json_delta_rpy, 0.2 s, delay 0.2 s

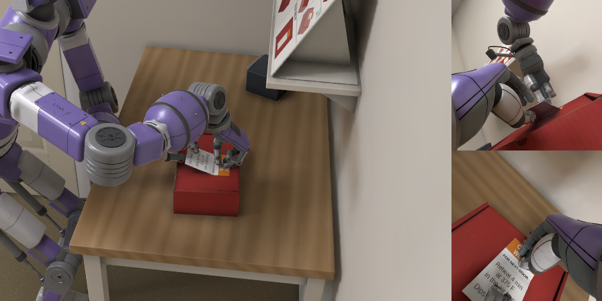R 540 -70 870, -26 2 -96, 93 27 -25, 3, tips 15 37 124, 23 55 124, 6 55 124, -10 40 66. L 459 -73 890, 88 16 -44, -42 -10 -90, 16, tips 14 -30 124, 23 -60 125, 6 -62 125, -10 -42 60. Base. Camera 612 -1300 1892, -4 78 -63, 99 9 4

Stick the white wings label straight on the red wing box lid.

{"right": {"grip": 0.18, "index": {"index_x": 0.0, "index_y": 1.2, "index_z": -0.5}}, "left": {"grip": 0.23, "thumb": {"thumb_x": 1.0, "thumb_y": -0.3, "thumb_z": 0.0}, "ring": {"ring_x": 0.0, "ring_y": 1.4, "ring_z": 0.3}}}
